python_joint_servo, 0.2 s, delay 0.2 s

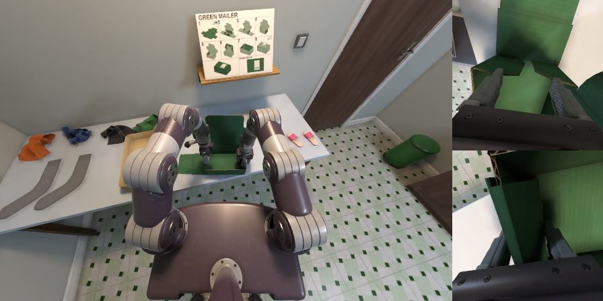R joints -11 68 6 89 0 16 11, 471 -107 806, 0 0 -100, -1 100 0, 54. L joints -10 41 38 74 -1 28 -79, 471 117 883, -1 1 -100, 100 1 -1, 78. Torso joints 789. Base. Head 0 57. Camera 9 0 1651, 54 0 -84, 0 -100 0
right.servo_j([-0.196, 1.194, 0.108, 1.553, -0.006, 0.285, 0.194])
right.gripper.move(0.054)
left.servo_j([-0.177, 0.708, 0.662, 1.290, -0.015, 0.496, -1.375])
left.gripper.move(0.078)
torso.move(0.789)
base.move(0.000, 0.000, 0.000)
head.move(0.001, 0.996)

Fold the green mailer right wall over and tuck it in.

right.servo_j([-0.194, 1.192, 0.108, 1.555, 0.001, 0.284, 0.184])
right.gripper.move(0.000)
left.servo_j([-0.171, 0.749, 0.657, 1.265, 0.007, 0.510, -1.402])
left.gripper.move(0.080)
torso.move(0.788)
head.move(0.004, 0.996)
